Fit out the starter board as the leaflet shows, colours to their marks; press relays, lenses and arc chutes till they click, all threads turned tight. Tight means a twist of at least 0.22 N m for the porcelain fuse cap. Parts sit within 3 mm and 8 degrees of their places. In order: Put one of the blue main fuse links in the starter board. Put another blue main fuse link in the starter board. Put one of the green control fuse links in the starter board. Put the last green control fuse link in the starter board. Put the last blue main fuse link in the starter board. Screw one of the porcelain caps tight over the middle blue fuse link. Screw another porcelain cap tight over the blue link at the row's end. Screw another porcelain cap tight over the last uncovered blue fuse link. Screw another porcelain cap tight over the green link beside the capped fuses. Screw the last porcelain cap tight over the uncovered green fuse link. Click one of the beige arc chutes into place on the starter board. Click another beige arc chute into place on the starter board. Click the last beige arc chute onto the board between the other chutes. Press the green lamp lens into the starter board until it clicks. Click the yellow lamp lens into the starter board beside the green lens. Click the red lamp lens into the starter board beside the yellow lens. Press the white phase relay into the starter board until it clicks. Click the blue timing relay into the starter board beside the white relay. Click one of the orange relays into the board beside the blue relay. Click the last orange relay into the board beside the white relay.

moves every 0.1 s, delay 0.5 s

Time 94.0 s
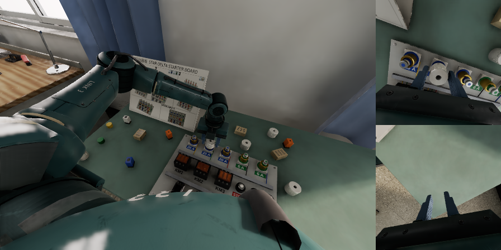C547 R630600243500600500571500570029e619546168 L524629337500600500597500478048e454545336 E525547

L500500500499440500500
L500500500499440500500e500500500
L500500500500440500500
L500499500500440500500
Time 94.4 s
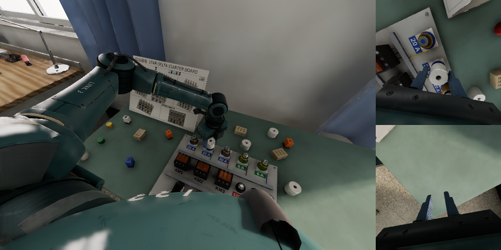C547 R630600243500600500571500570029e619546168 L524629337500600500580500560048e454546336 E525547

L500500499499440500500
L500500500499439499500e498502500
L500501500499439499500
L500500500499440500500
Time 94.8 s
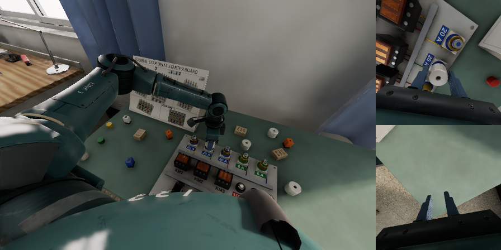C547 R630600243500600500571500570029e619546168 L524629337500600500507500600048e453546336 E525547

L499500500499440500500e499501500
L500500500500440500500
L500500500499439500500
L500500500499440499500
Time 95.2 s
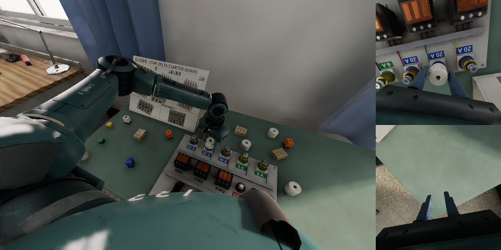C547 R630600243500600500571500570029e619546168 L524629337501600500428500570048e453547336 E525547

L500500501499440500500e499501500
L500500500499440500500
L501500500500444500460
L500500500500463500460
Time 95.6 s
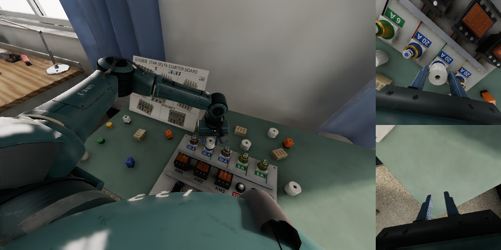C547 R630600243500600500571500570029e619546168 L524629337500600500400500490048e453548336 E525547

L500500499500486500460
L500500500500498500490
L500500500500504500490
L500500500500524500490
